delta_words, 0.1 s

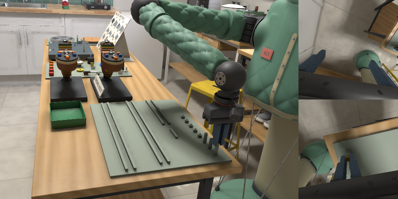R 244 447 771, 0 100 0, -96 0 -30, 10. L 415 151 461, 0 100 0, -45 0 89, 110. Base. Camera 1306, 3 39 92, 100 -7 0

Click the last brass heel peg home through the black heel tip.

R up 5 tipaway 0 close 10 L right 0 tipaway 0 B500500500
